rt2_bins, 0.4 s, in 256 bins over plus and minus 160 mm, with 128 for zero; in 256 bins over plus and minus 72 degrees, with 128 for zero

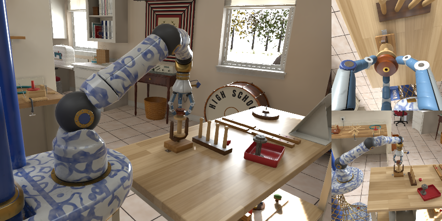R 619 107 183, 0 0 -100, -71 -71 0, 49, tips 0 -33 146, 26 17 146, -29 16 146. Base. Camera -257 -593 518, 71 64 -29, 68 -73 4

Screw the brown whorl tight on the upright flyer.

0 128 128 128 128 128 130 188 128 106 137 151 144 142 101 145 143 128 128 128
